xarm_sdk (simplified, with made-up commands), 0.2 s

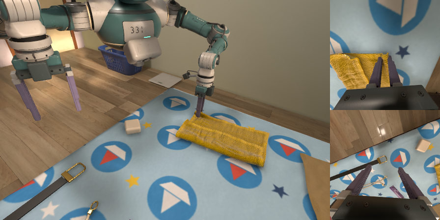R 380 -320 204, 0 0 -100, 0 100 0, 80. L 349 174 14, 6 -5 -100, -52 85 -7, 15. Camera 816 -262 466, -71 40 -58, 47 88 3
right.set_servo_cartesian([380.0, -320.1, 204.0, -179.9, 0.0, -180.0])
right.set_gripper_position(850)
left.set_servo_cartesian([349.3, 173.7, 14.0, -175.8, 1.7, -148.3])
left.set_gripper_position(157)

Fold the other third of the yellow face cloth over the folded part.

right.set_servo_cartesian([379.7, -320.0, 203.8, -179.9, 0.0, -180.0])
left.set_servo_cartesian([348.5, 173.0, 12.1, -175.9, 1.7, -148.2])
left.set_gripper_position(83)
